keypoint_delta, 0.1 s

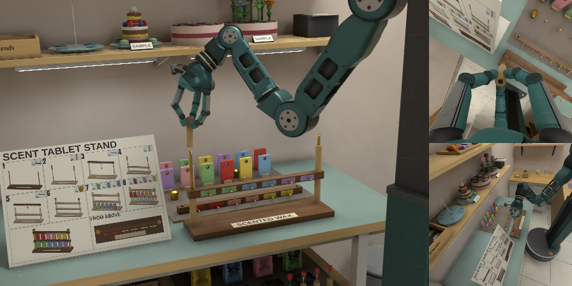R -76 346 1397, -22 97 5, 92 19 33, 12, tips 0 -13 152, 13 7 152, -13 7 152. Base. Camera 667, -1 28 96, 100 3 0

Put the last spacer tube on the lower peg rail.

R499508500513504504491499496t500507497i490495495m510495495 B500500500
